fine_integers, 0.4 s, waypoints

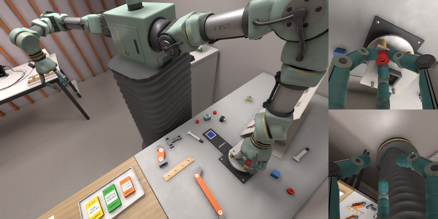R 398 -335 314, 0 0 -100, -100 0 0, 44, tips 0 -30 146, 26 15 146, -26 15 146. L 114 599 112, 0 0 -100, 65 -76 0, 15, tips 0 16 146, 15 -9 147, -12 -7 146. Base. Camera 469 580 725, -44 -53 -72, -66 74 -14
39764,-33490,31413,-22166,22250,-19,4410,0,-2994,14631,2598,1524,14617,-2593,1525,14617,11442,59887,11214,-29446,-10895,-72,1541,0,1550,14627,1500,-866,14668,-1240,-712,14600,0,0,0

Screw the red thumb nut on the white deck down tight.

39737,-33468,31429,-22164,22243,-20,4416,0,-3061,14593,2622,1550,14626,-2618,1550,14626,11459,60002,11183,-30547,-7326,-34,77,0,289,14027,-255,246,13663,216,74,13702,1,3,1
